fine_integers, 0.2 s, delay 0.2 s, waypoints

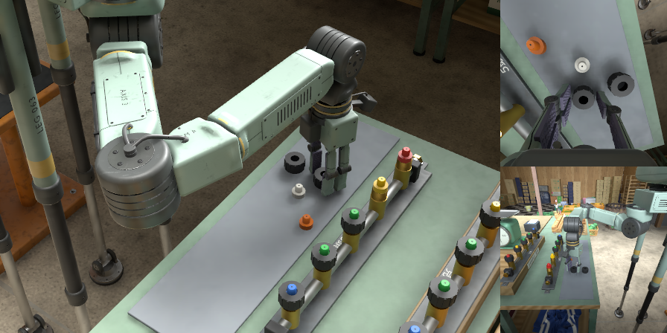R 557 98 28, 0 0 -100, -91 42 0, 44. Camera 985 -719 916, -42 59 -69, 82 58 0
55701,9781,2785,-16840,26507,35,4407

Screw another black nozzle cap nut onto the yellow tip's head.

55729,9784,2804,-16826,26494,29,2655
